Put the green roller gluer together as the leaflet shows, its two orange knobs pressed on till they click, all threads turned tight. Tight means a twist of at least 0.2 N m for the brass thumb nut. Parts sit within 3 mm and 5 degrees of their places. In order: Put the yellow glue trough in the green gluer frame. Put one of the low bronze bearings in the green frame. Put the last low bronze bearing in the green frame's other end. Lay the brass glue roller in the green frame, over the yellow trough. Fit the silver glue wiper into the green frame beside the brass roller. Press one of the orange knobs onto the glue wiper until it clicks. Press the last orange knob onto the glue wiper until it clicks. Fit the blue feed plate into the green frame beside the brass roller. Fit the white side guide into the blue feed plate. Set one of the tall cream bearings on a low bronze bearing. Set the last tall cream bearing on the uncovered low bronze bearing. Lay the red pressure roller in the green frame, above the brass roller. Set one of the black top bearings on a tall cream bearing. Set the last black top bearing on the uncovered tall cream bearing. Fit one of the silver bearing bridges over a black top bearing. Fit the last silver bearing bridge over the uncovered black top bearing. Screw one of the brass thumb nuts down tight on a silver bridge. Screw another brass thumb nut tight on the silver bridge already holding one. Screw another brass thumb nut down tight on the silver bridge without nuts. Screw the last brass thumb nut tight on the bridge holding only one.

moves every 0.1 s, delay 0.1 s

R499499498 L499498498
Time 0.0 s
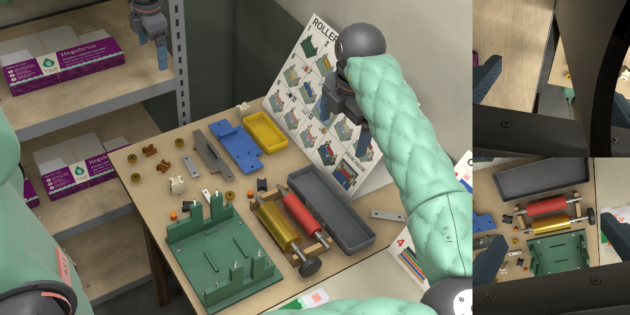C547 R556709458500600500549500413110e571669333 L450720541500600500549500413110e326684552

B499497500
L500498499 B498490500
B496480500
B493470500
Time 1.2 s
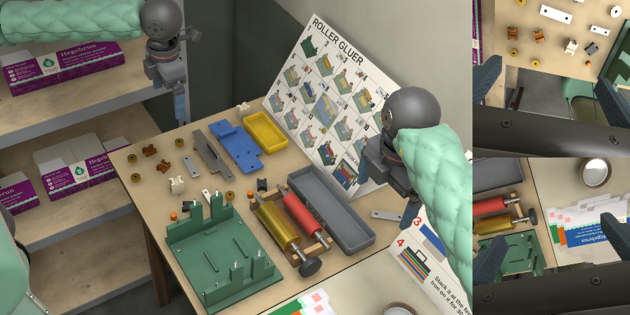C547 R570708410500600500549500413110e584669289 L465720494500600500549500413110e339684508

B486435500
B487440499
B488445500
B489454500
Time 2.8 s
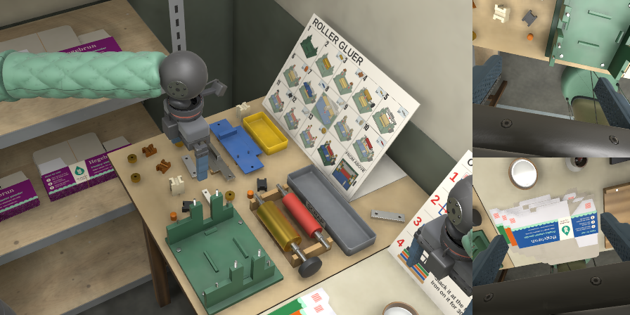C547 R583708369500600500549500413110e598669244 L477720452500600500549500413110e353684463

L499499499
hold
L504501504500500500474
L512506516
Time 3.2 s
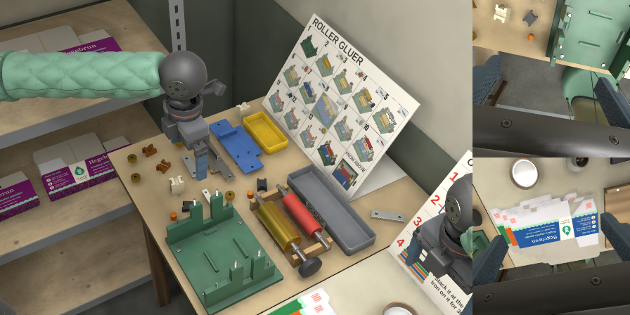C547 R583708369500600500549500413110e598669244 L477721453500600500549500413110e353684463

L519513528500496500500
L525518538501490500500
L528521542501483500500
L529522543501479499500
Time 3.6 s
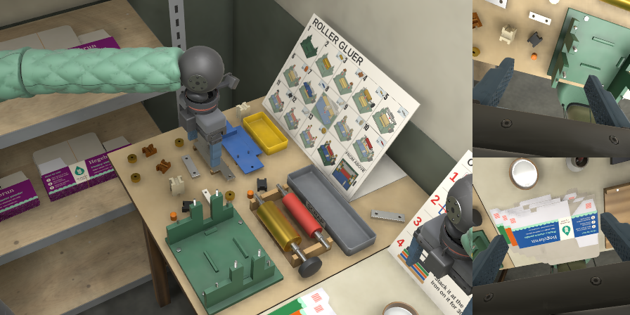C547 R583709369500600500549500413110e598669244 L486727466499600500557500418084e359684466

L528522541501477499500
L527522542501475500500e534498509
L528522542501474500500
L529522543501473499500
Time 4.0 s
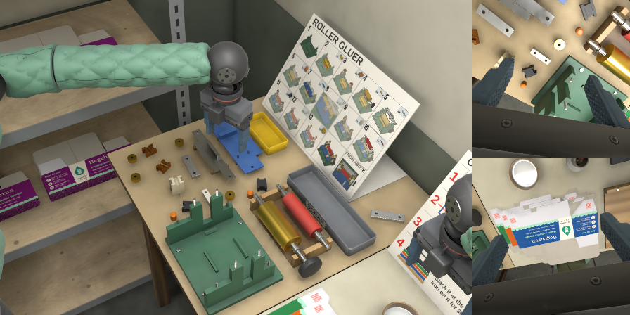C547 R583708369500600500549500413110e598669244 L498737484499600500581500442084e370684469

L528524542501473499500
L527524542501471499500
L527524541501471500500e546504506
L527525541501470500500e547505505
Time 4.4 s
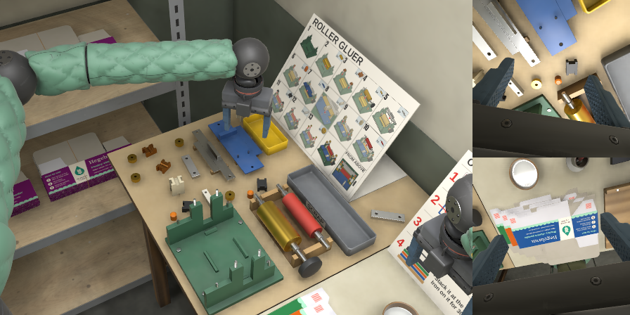C547 R583709369500600500549500413110e598669244 L510748502500600499598500478084e384685472

L528527541501468500500e550508504
L526530539501467500500e551510502
L523530534501468499500
L517529525501470499500
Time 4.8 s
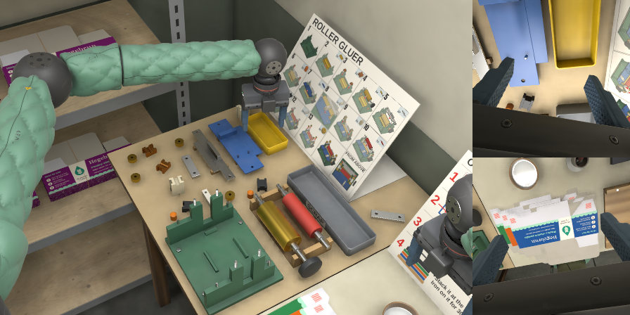C547 R583709369500600500549500413110e598669244 L521761519499600499597501523084e402687474

L510521515501477499500
L504509506
L500499500501497500500
hold
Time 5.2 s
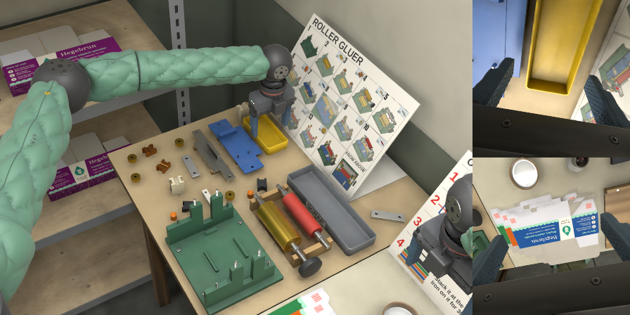C547 R583709369500600500549500413110e598669244 L525768525500600499588500547084e410691474

hold
L501507499
L503516499501499500500
L502519499501498500500
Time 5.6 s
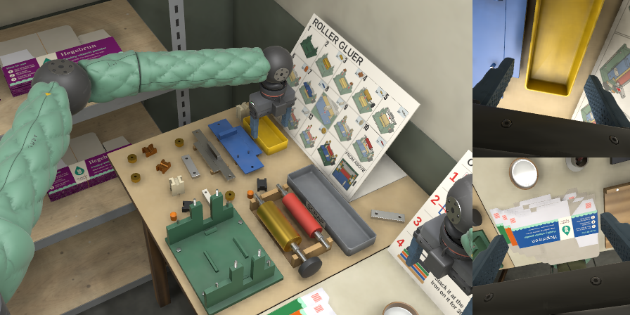C547 R583708369500600500549500413110e598669244 L525771525500600500588501548084e411691473

L501515499
L499510499
L499504498
hold
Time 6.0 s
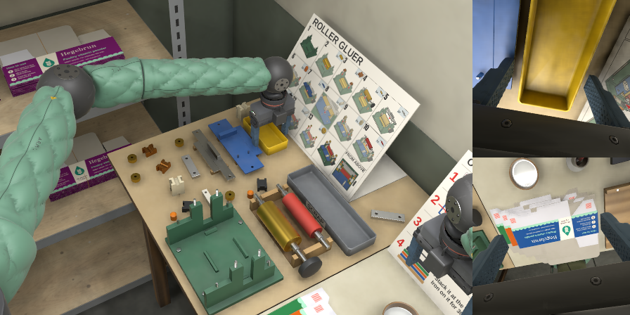C547 R583709369500600500549500413110e598669244 L526777525500600500587500549084e412694473

hold
L500498499500500500460
L500498499500500500460
L500498499500500499460
L500498498500500499460
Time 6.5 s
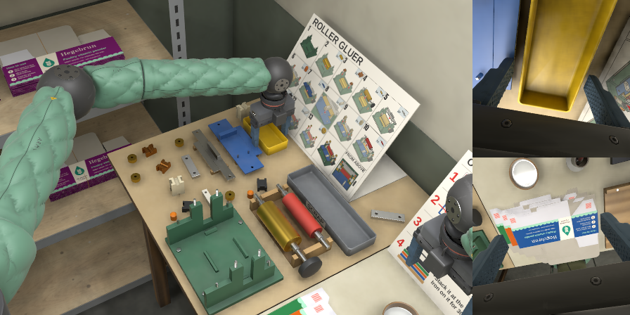C547 R583709369500600500549500413110e598669244 L526777525499600500587500549074e412694473

L499498498500500500490
L500499499500500500490
L500498499500500500490
hold
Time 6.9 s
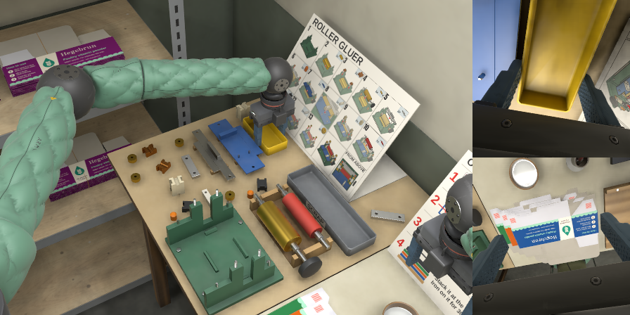C547 R583708369500600500549500413110e598669244 L526777525500600500587500549065e412694473

hold
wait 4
L499497497
L499496497
hold
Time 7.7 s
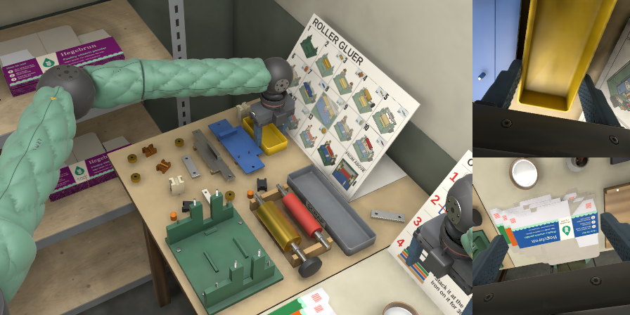C547 R583709369500600500549500413110e598669244 L526777525500600500587500549065e412694473

hold
hold
L499487499e509497499
L499475496e505492499
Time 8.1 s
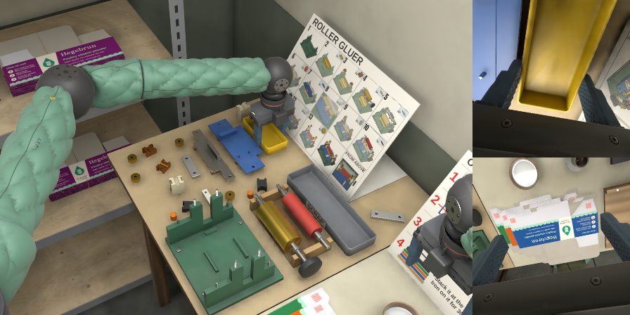C547 R583708369500600500549500413110e598669244 L526777525500600500587500549065e412694473

L496465484e496491500
L492463469e489490501
L488466458
L487470452
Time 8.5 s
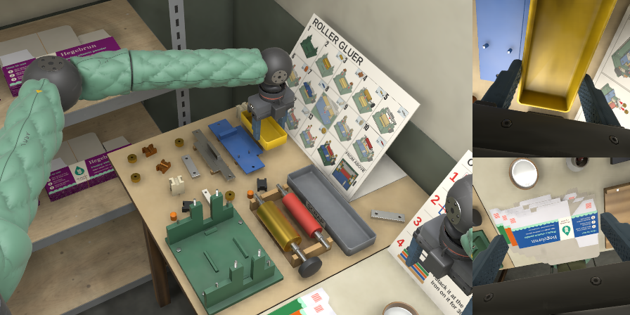C547 R583709369500600500549500413110e598669244 L524764517500600501587500549065e406689474

L487474450
L487477448
L486478446
L486478445e488496499
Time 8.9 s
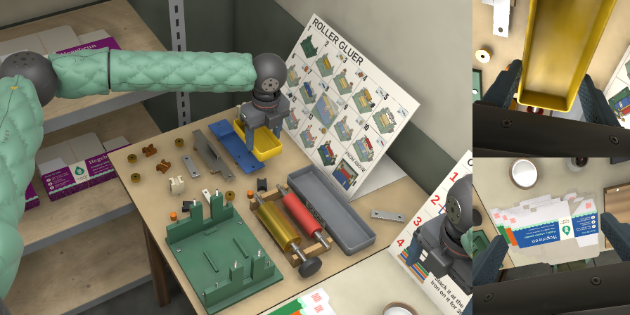C547 R583708369500600500549500413110e598670244 L518754496500600501587500549065e395687473

L485479445e490495499
L486480445e491496499
L486482445e493498499
L486483444e496497499
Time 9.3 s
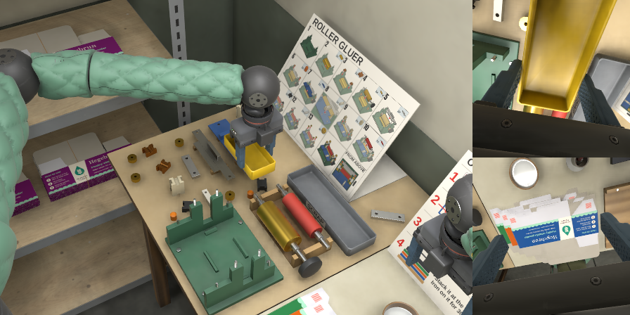C547 R583708369500600500549500413110e598669244 L513746474500600501587499549065e386684472

L486484444
L485486444
L485488444
L485491443
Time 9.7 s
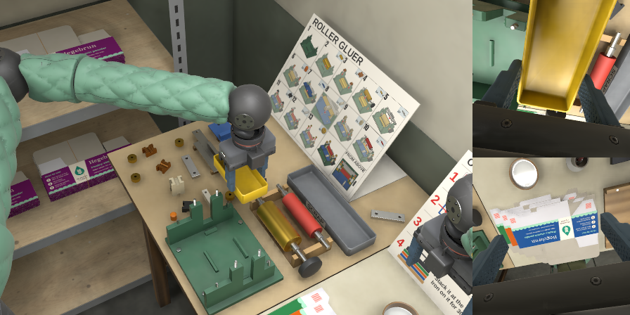C547 R583708369500600500549500413110e598670244 L507740451500600501587500549065e382683472

L486497444
L487505446
L490522458e511505502
L493538474e509507502
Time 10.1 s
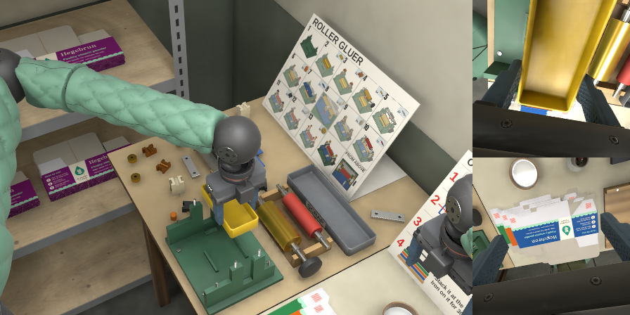C547 R583708369500600500549500413110e598670244 L501741430500600501587500549065e382684472

L496549487e509510502
L498551495
L499540498
L499528499
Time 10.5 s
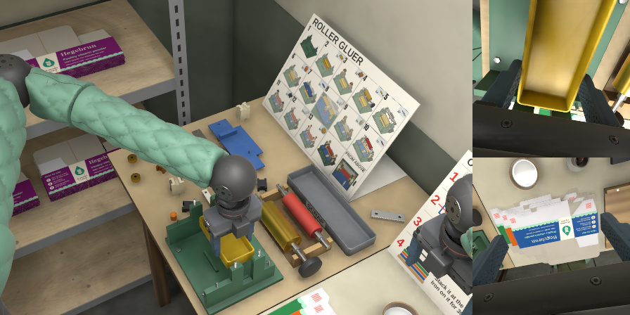C547 R583709369500600500549500413110e598669244 L500762425499600500587501549065e384687472

L500514499
hold
hold
hold
L500499500
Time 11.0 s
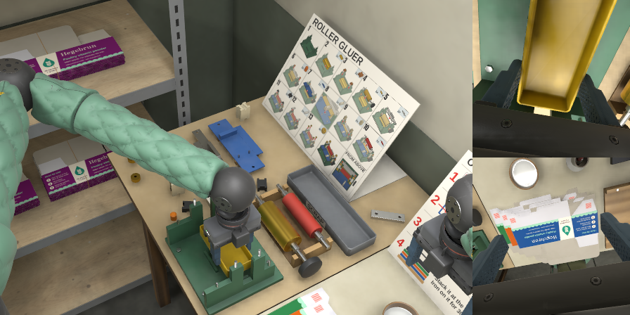C547 R583708369500600500549500413110e598669244 L500767425500600500587500549065e385690472

L500500500
L500503500
L500505499
L500508498
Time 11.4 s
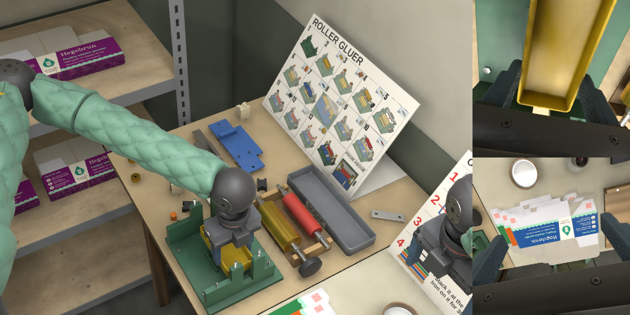C547 R583709369500600500549500413110e598669244 L500769426500600500587500549065e385690472

L500509498
L499510499
L499509499
hold
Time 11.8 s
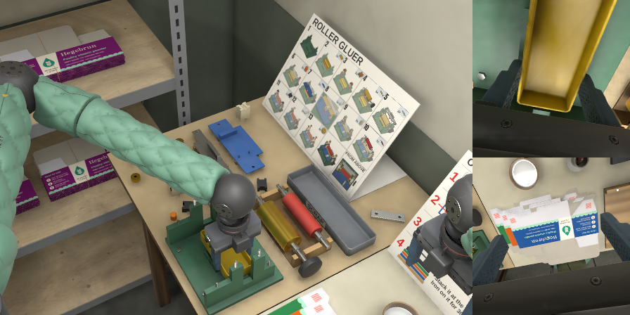C547 R583709369500600500549500413110e598669244 L500773426500600500587500549065e386692472

L500502497
hold
hold
L501499497500500499510
hold
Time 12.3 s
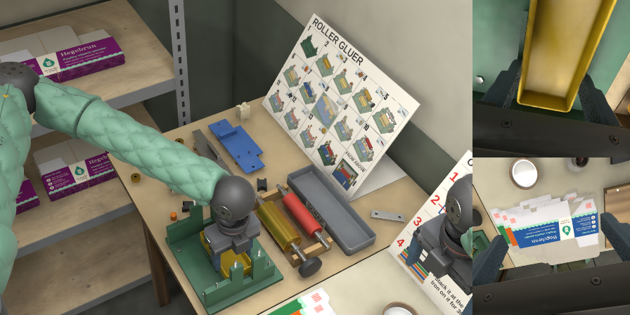C547 R583709369500600500549500413110e598669244 L500774426499600501587500549065e386692472

hold
L500498498
L499498499
hold
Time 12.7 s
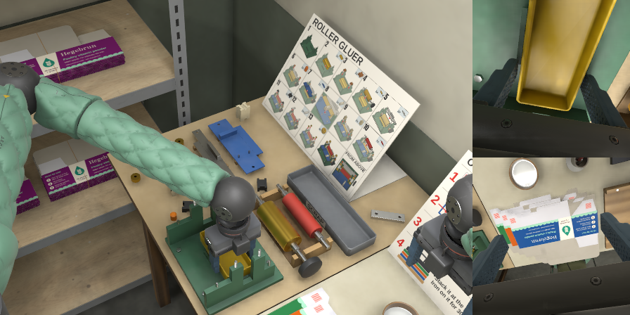C547 R583709369500600500549500413110e598669244 L500774425500600500587500549075e386692472

hold
hold
L500484499500501500500
L499468500500502500465
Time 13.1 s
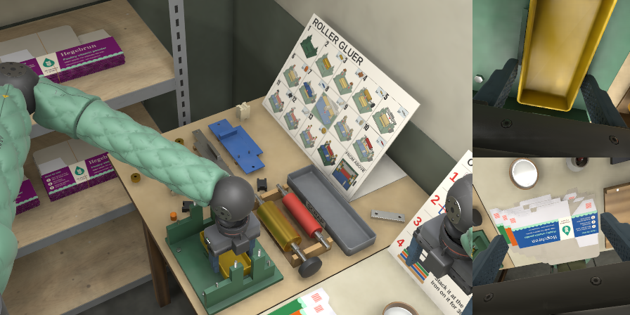C547 R583708369500600500549500413110e598669244 L500774426500600500587500549075e386692472

L496455504500506500500e493486500
L492450511500510500500
L486453521500515500500
L480462530500518500500
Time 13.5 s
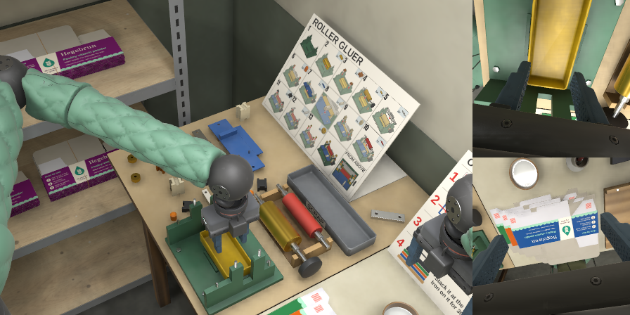C547 R583708369500600500549500413110e598669244 L499758428500600500591499542040e381687472

L476471540500519500500
L473481544500519501500
L472490544500519501500
L471495546501520500500
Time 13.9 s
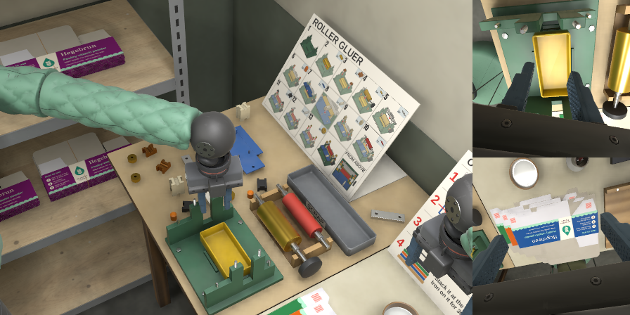C547 R582708369500600500549500413110e598669244 L489746443501600500599500516040e365686468

L471499545501519500500
L470502547501518500500
L471506546500518500500
L472508545500518500500
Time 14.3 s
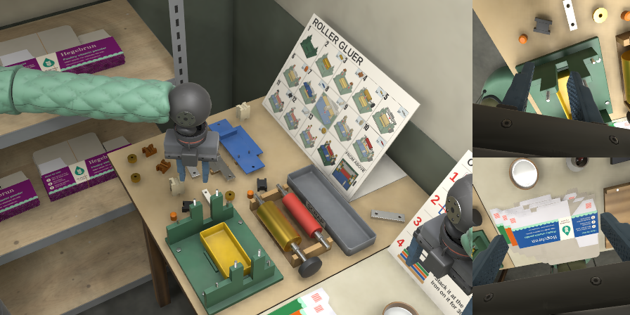C547 R583708369500600500549500413110e598669244 L477746463501600500599499489040e350688462

L472510544501518500500
L472511544501518500500
L472513544501518500500
L473515543501517500500
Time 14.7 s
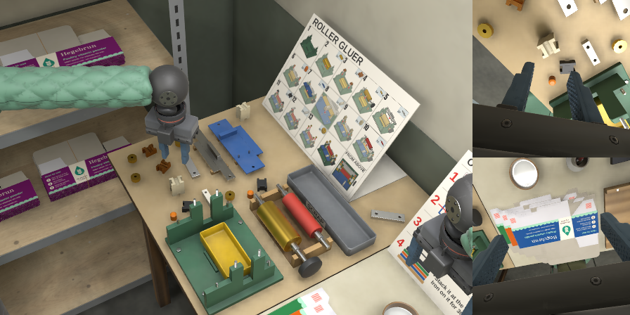C547 R583709369500600500549500413110e598669244 L465751483501600499593499463040e341688458

Re500501506 L472517543501518500500e496504498
L473518542501519500500e499505499
L473520542501519500500
L474523539501519501500
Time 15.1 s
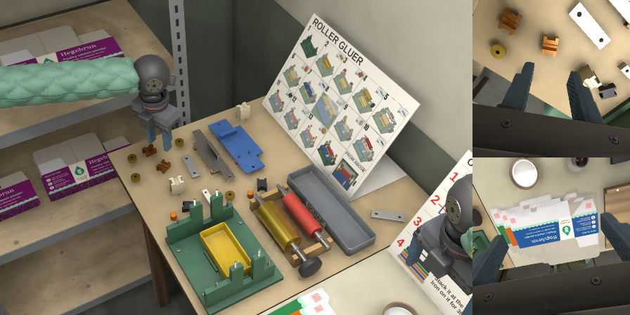C547 R583709369500600500549500413110e598669244 L454758502501600499580499440040e336689455

L480523532501519500500
L486520523501518500500
L492512511500512500500
L497503503
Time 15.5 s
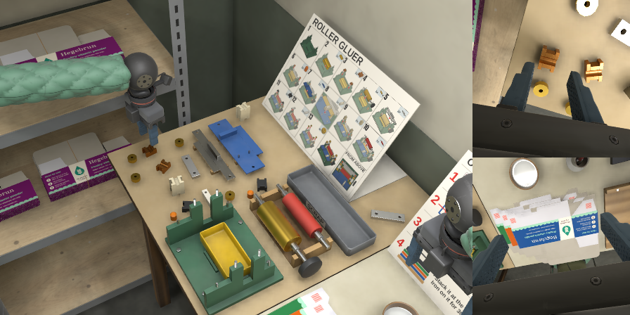C547 R583708369500600500549500413110e598669244 L445769516500600500561499420040e336689455

hold
hold
L500506495501499500500
L501514493
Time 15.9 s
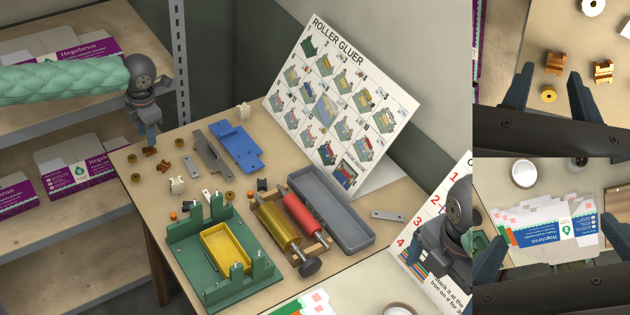C547 R583708369500600500549500413110e598669244 L444770517500600499557499418040e336689455

L501518494
L501516497
L499510498
L499504498
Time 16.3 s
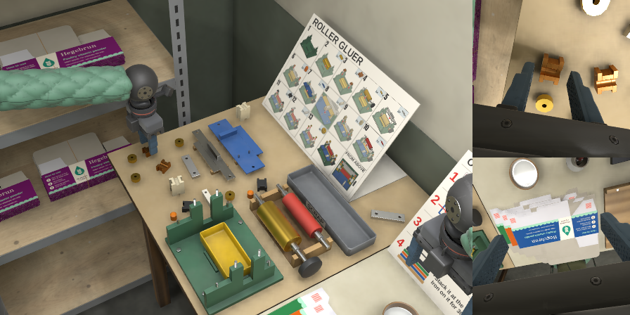C547 R583709369500600500549500413110e598669244 L445777515500600500558500418040e337689456

hold
hold
L500498499500500500460
hold
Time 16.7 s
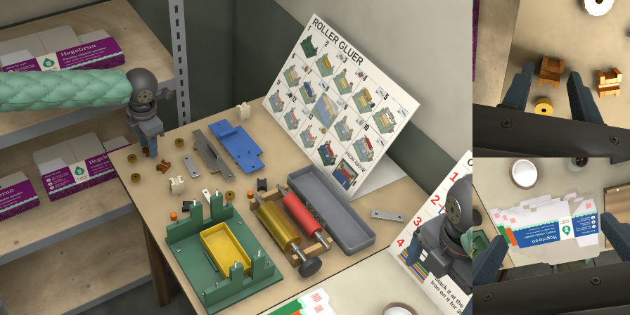C547 R583708369500600500549500413110e598669244 L445779515500600500558500418040e337689456

hold
hold
hold
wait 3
L501487497
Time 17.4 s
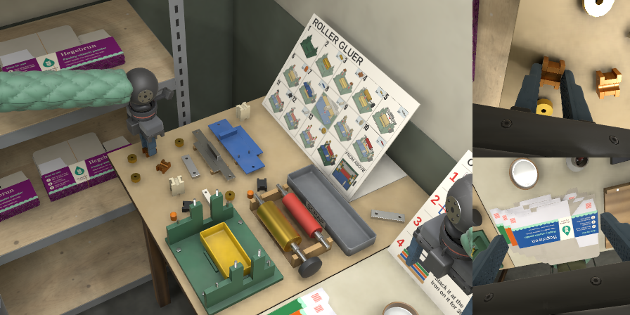C547 R583708369500600500549500413110e598669244 L445779515500600500558500418024e337689456

L503476493
L511469480500501500500
L519469468500502500500
L526469459500502500500
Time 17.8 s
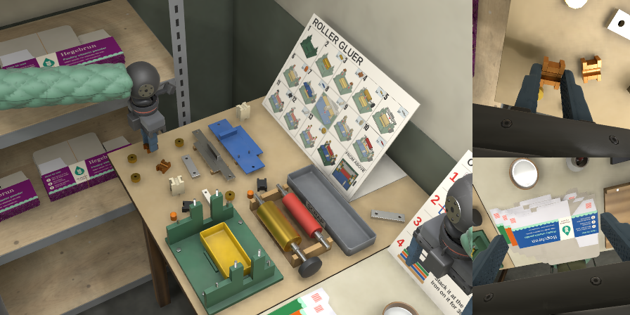C547 R583708369500600500549500413110e598669244 L448770510500600500557500418024e336689455

L528471456500502500500
L528473455500502500500
L528474455500502500500
L527475456499502500500
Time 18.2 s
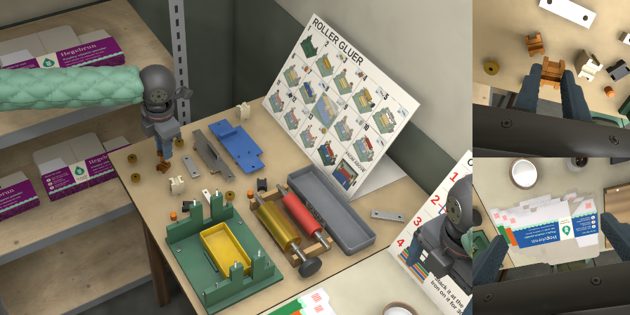C547 R583709369500600500549500413110e598669244 L459759492500600501555501416024e338688456

L528476454499502500500
L528476455500502500500
L529477453500502500500
L529478453499502500500
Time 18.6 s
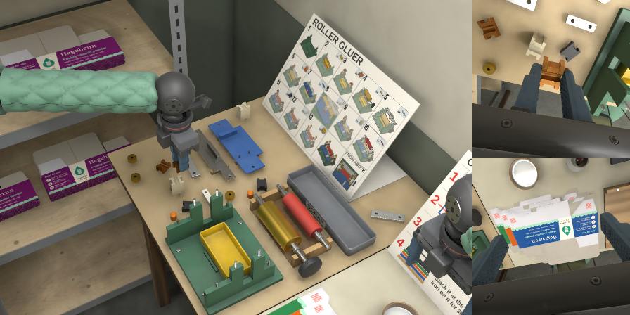C547 R583708369500600500549500413110e598669244 L471749474500600501552501415024e344688459

Re499503506 L529481453499502500500e534495515
L527488457500502500500
L526495458500503500500
L516508472500502500500
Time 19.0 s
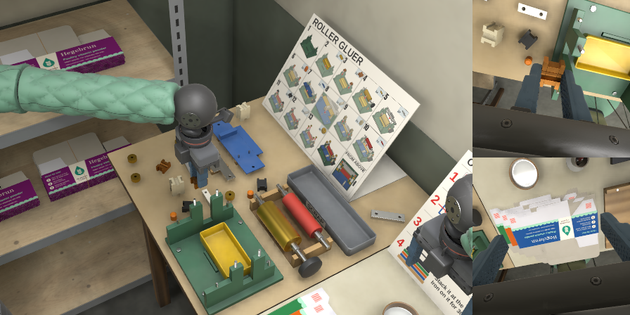C547 R583708369500600500549500413110e598669244 L483744456500600501550500413024e355687464

L504520490
L499515499
hold
L499498499
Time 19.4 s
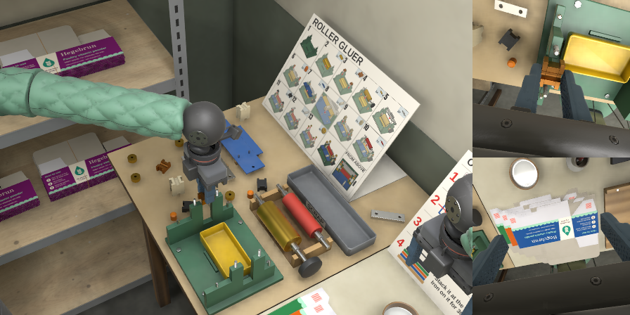C547 R583708369500600500549500413110e598669244 L486750452500600500549500413024e360687466

hold
hold
hold
L499500499
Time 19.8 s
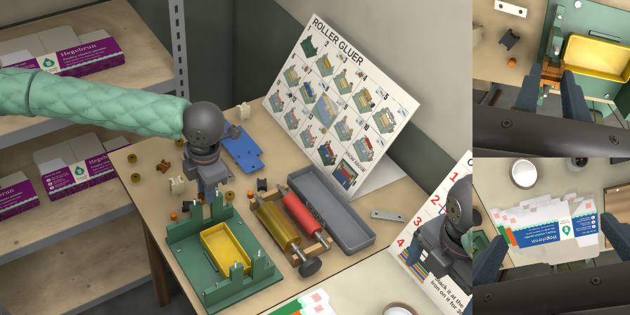C547 R583708369500600500549500413110e598669244 L486750452500600500549500413024e360687466

L499503499
L499507499
L500511498
L500515498
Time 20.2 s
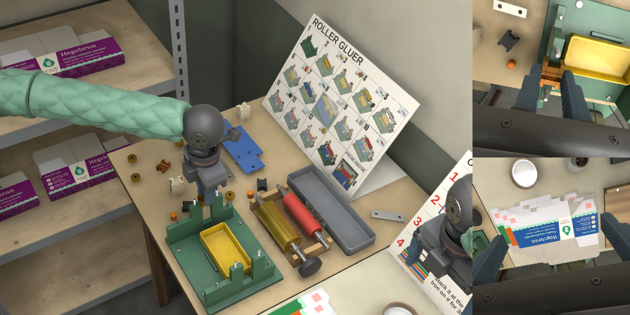C547 R583708369500600500549500413110e598669244 L485752452500600500549500413024e360687466

L500520499
L500524499
L499525498
L499523498
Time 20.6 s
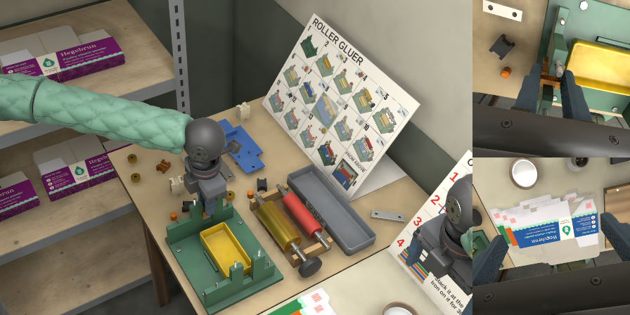C547 R583709369500600500549500413110e598669244 L486762452500600500549500413024e361689466

L499519499
L500513499
L500506498
hold
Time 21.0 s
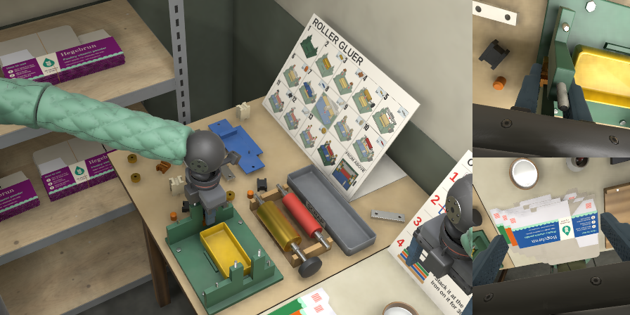C547 R583709369500600500549500413110e598669244 L485770452500600500549500413024e362690467

hold
L500499499500500500510
L500499499500500500509
hold
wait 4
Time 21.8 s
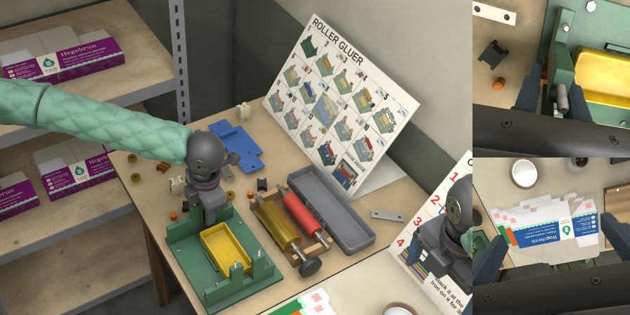C547 R583708369500600500549500413110e598669244 L485770452500600500549500413027e362690467

hold
hold
hold
L499483499
L500466499e502493502
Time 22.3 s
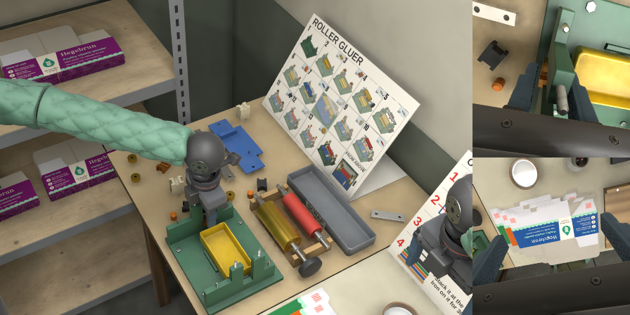C547 R583708369500600500549500413110e598669244 L485770452500600500549500413033e362690467

L500452498e501491501
L498447500500499500507e500492499
L491458511500495500500
L484473524500491500500
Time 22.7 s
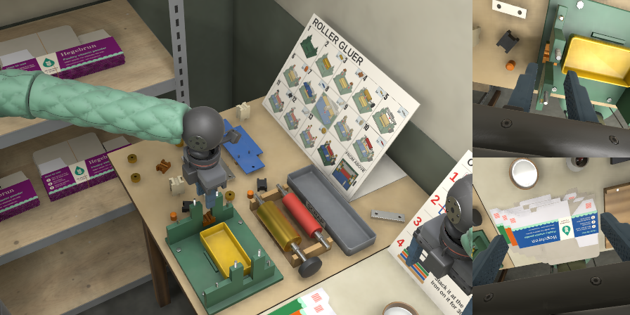C547 R583709369500600500549500413110e598669244 L485750452500600500550500413033e360687466

L477494536500488500500
L473508543500487500500
L471516545500488501500
L471519545500489501500
